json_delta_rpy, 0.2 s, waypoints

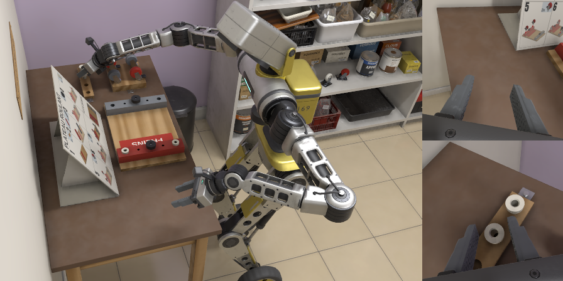R 645 -497 865, 53 -43 -73, -64 -77 0, 40. L 403 305 969, 73 -30 -61, -37 -93 0, 50. Base. Camera 628 1261 2169, -22 -68 -70, -97 23 8

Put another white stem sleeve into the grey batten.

{"right": {"position": {"x": 0.6, "y": 0.8, "z": 0.0}}, "base": {"forward": 0.2, "left": 0.0, "turn_left": 0.0}}
